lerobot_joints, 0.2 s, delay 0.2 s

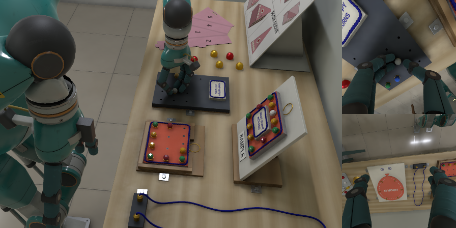R joints -44 107 100 107 114 -111 -57, 358 -415 265, 0 0 -100, 0 100 0, 126, tips 0 -75 146, 12 74 147, -12 74 147. L joints 100 60 -69 117 -93 90 -53, 445 121 33, 1 1 -100, -67 -74 -1, 17, tips 0 17 145, 12 -17 147, -12 -16 147. Torso joints 385. Base. Camera 544 -755 744, -9 73 -68, 99 15 3
{"right_j1.pos": -44.1, "right_j2.pos": 107.2, "right_j3.pos": 99.7, "right_j4.pos": 106.9, "right_j5.pos": 114.4, "right_j6.pos": -111.0, "right_j7.pos": -56.7, "right_grip.pos": 100, "right_thumb_x.pos": 0.0, "right_thumb_y.pos": -74.9, "right_thumb_z.pos": 145.6, "right_index_x.pos": 11.5, "right_index_y.pos": 73.6, "right_index_z.pos": 146.7, "right_middle_x.pos": -11.5, "right_middle_y.pos": 73.6, "right_middle_z.pos": 146.7, "left_j1.pos": 100.2, "left_j2.pos": 59.5, "left_j3.pos": -68.8, "left_j4.pos": 116.7, "left_j5.pos": -92.6, "left_j6.pos": 89.7, "left_j7.pos": -52.6, "left_grip.pos": 13, "left_thumb_x.pos": 0.0, "left_thumb_y.pos": 17.3, "left_thumb_z.pos": 145.4, "left_index_x.pos": 11.5, "left_index_y.pos": -16.9, "left_index_z.pos": 146.7, "left_middle_x.pos": -11.5, "left_middle_y.pos": -16.4, "left_middle_z.pos": 146.9, "t1.pos": 384.5, "forward.pos": 0.0, "left.pos": 0.0, "turn_left.pos": 0.0}

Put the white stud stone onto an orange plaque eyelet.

{"right_j1.pos": -44.2, "right_j2.pos": 107.2, "right_j3.pos": 99.7, "right_j4.pos": 106.9, "right_j5.pos": 114.4, "right_j6.pos": -111.0, "right_j7.pos": -56.8, "right_grip.pos": 100, "right_thumb_x.pos": 0.0, "right_thumb_y.pos": -74.9, "right_thumb_z.pos": 145.6, "right_index_x.pos": 11.5, "right_index_y.pos": 73.6, "right_index_z.pos": 146.8, "right_middle_x.pos": -11.5, "right_middle_y.pos": 73.6, "right_middle_z.pos": 146.8, "left_j1.pos": 100.2, "left_j2.pos": 59.4, "left_j3.pos": -68.9, "left_j4.pos": 116.6, "left_j5.pos": -92.8, "left_j6.pos": 89.6, "left_j7.pos": -52.6, "left_grip.pos": 4, "left_thumb_x.pos": 0.0, "left_thumb_y.pos": 10.9, "left_thumb_z.pos": 145.4, "left_index_x.pos": 11.5, "left_index_y.pos": -9.7, "left_index_z.pos": 146.8, "left_middle_x.pos": -11.5, "left_middle_y.pos": -8.9, "left_middle_z.pos": 146.9, "t1.pos": 384.4, "forward.pos": 0.0, "left.pos": 0.0, "turn_left.pos": 0.0}
